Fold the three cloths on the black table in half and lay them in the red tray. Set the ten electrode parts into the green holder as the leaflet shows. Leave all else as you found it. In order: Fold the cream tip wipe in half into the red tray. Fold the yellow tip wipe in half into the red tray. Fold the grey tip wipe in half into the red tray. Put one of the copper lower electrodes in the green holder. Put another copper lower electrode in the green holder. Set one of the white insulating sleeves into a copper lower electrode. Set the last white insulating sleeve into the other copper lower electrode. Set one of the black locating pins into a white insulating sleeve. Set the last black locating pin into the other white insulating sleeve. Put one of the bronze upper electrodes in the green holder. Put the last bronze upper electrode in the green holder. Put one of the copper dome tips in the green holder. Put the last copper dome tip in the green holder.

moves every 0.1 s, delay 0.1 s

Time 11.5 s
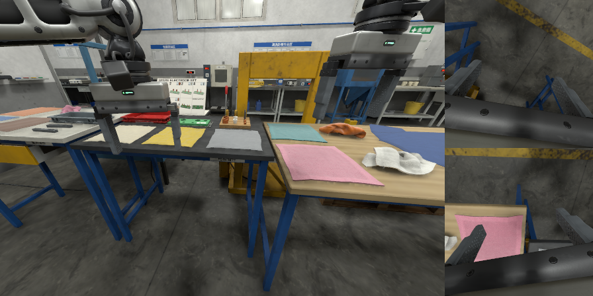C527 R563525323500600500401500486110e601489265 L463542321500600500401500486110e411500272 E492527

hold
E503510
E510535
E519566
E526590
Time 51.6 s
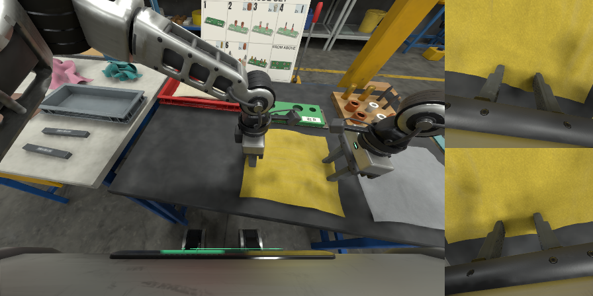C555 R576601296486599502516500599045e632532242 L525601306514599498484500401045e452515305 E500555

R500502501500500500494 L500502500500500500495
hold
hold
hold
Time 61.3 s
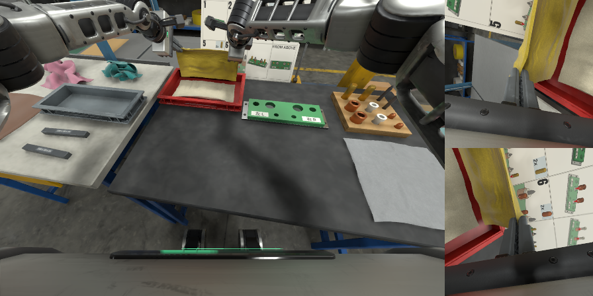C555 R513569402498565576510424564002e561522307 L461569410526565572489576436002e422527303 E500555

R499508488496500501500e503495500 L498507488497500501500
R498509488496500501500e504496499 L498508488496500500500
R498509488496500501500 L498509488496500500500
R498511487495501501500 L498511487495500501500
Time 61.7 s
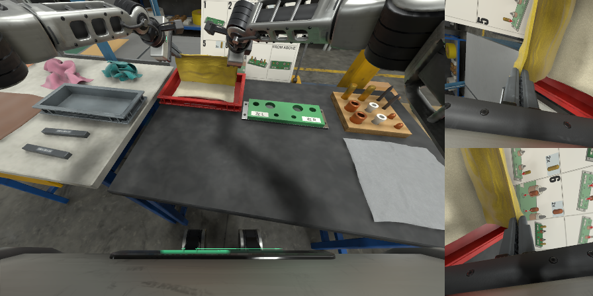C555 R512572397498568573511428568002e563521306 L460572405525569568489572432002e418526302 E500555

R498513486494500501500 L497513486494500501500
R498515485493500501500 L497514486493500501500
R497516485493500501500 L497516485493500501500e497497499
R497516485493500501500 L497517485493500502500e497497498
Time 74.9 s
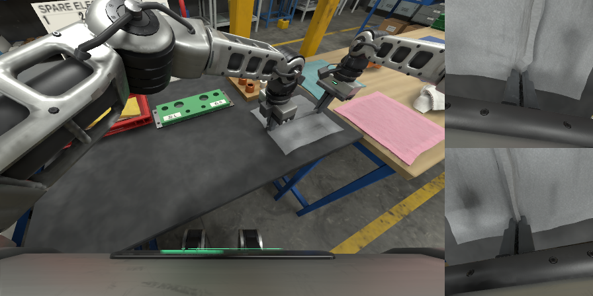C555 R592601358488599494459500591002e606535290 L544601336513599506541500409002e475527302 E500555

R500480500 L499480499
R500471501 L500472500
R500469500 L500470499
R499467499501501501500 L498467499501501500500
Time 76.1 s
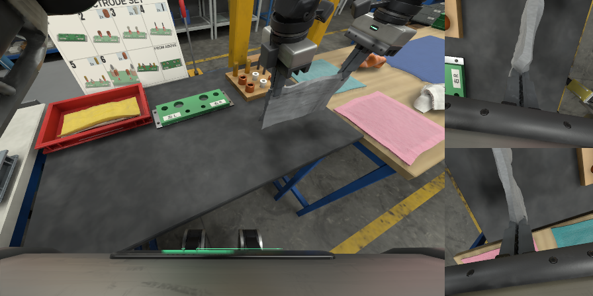C555 R585563349485599501470495595002e613520281 L535563332512599510530506405002e463504300 E500555

R473487471505512501500 L468486492504512501500
R471489469505512502500 L467489492504512502500
R471492469504512502500 L467492493504511502500
R472495471504512501500 L470495493504511501500
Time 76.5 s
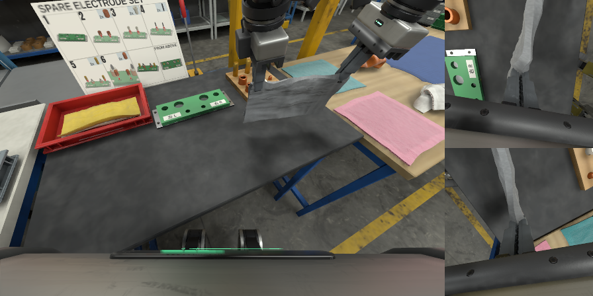C555 R573557336485598511487487598002e620519272 L521557329513598514513513402002e448497299 E500555

R473496474504511501500 L472496494504511500500
R473497474504511500500 L474497495505512500500
R473497475504512500500 L475497496505512500500
R473498475505512500500e498491499 L475498496504511500500
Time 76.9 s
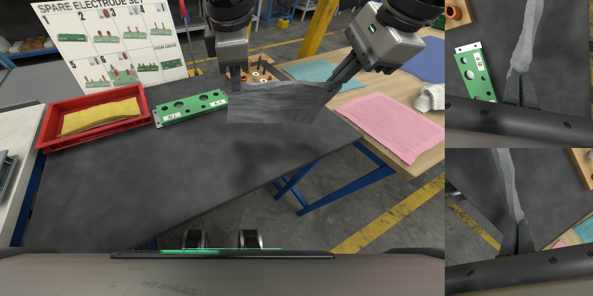C555 R560555323488597521506480598002e622517268 L508555326516597520494521402002e430495295 E500555

R475499477504510501500 L477498497504510501500
R484500485502506501500 L486499498503507501500
hold
R500500500500501500500 L500501500
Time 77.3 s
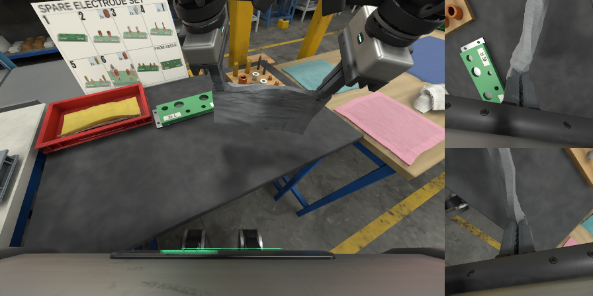C555 R553555317490596526515476596002e621515268 L501555325518596522484525404002e423496293 E500555

hold
hold
hold
hold
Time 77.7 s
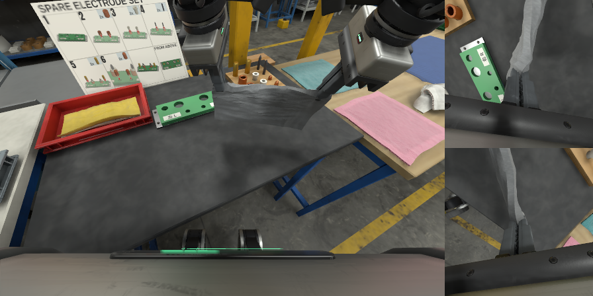C555 R553555317490596526516476596002e621515268 L501555325517596522484525404002e423496293 E500555

B500500506
B500500517
B500500530
B500500542
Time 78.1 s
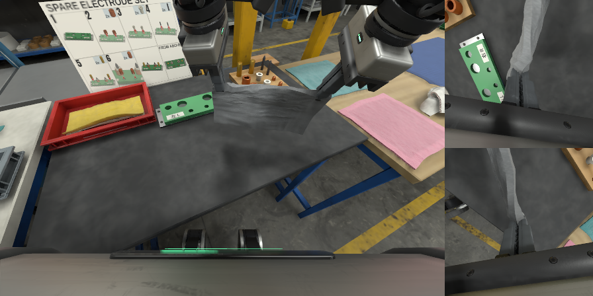C555 R553555317490596526516476596002e621515267 L501555325517596522484524404002e423496294 E500555

R499500501 L499500500 B500500554
B500500563
B500500569
L499500500 B500500573
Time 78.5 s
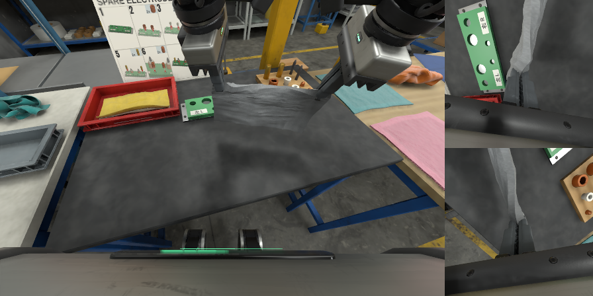C555 R553555317490596526516476596002e622515265 L501555325517596522484524404002e424496295 E500555

L499500500500499500500 B500500574
R499500500500499500500 B500500573
B500500569
B500500562
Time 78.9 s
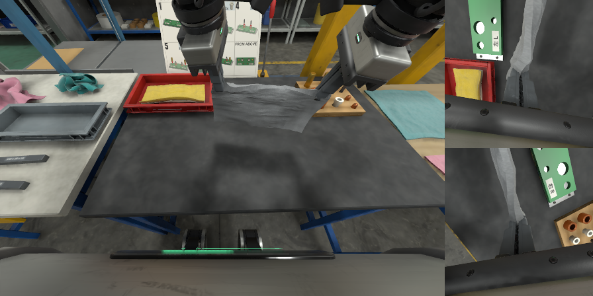C555 R553555317490596526516476596002e622515265 L501555325518596522484524404002e424496295 E500555

R501500499 B500500553
L501500500 B500500542
B500500530
R501500500 L501500500 B500500517
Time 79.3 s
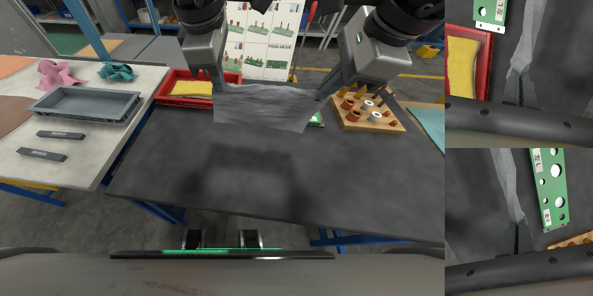C555 R553555317490596526515476596002e621515267 L501555325518596522484525404002e423496294 E500555

R502500500 L501500500
hold
hold
hold
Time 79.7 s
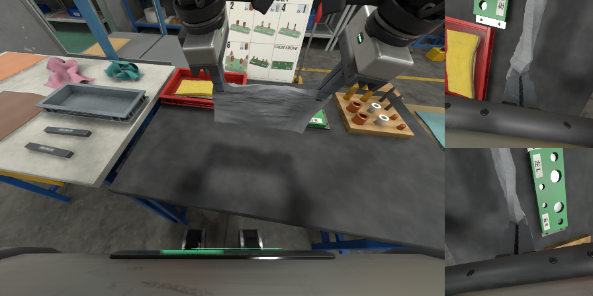C555 R553555317490596526516476596002e621515268 L501555325517596522484524404002e422496293 E500555

hold
hold
hold
hold
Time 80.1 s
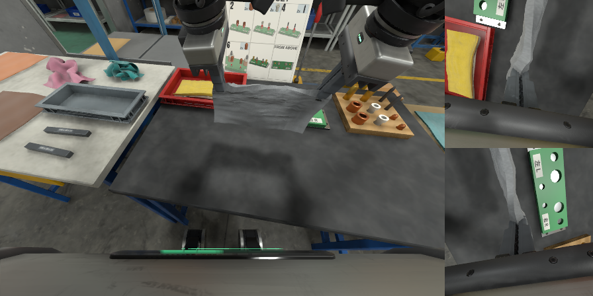C555 R553555317490596526516476596002e621515268 L501555325517596522484524404002e423496293 E500555

hold
hold
hold
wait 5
R480500510503500499500 L481500511503500500500
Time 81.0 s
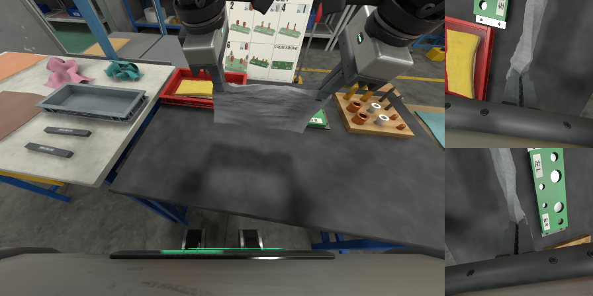C555 R553555317490596526515476596002e621515268 L501555325517596522484524404002e423496293 E500555

R461499521506500499500 L461500521506500499500
R453499526507500499500 L453500526506500498500
R457499526507500499500 L457499526506500499500
R461500526507500499500e465488529 L461499527507500500500
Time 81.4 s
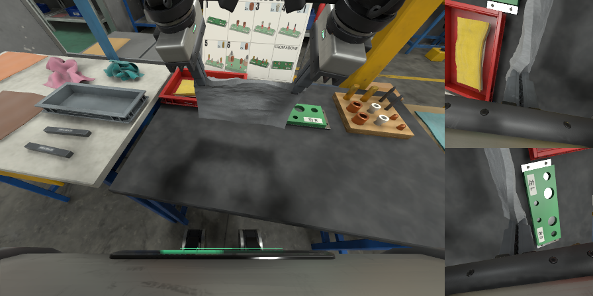C555 R540555324491594532515469594002e612511279 L488555333519594528485531406002e412499290 E500555

R463499527507500499500e465489525 L463500528507500499500
R466498529508500499500e466493522 L466500528507500499500
R470499529508500499500e469496519 L470499529507500499500
R475499530507500499500e472499516 L475499530508500499500
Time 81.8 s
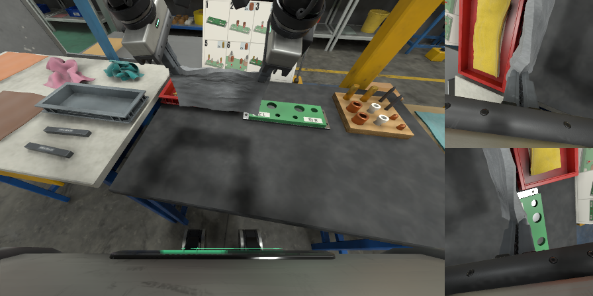C555 R524555336493591541515460590002e597507291 L472555345520591537485540410002e401505285 E500555

R479499531507500499500e476499512 L479499531507500499500
R485500532508500499500 L485499532507500499500
R491499533508500499500 L491498533507500499500
R495499535507500499500 L495499534507500499500e507503508
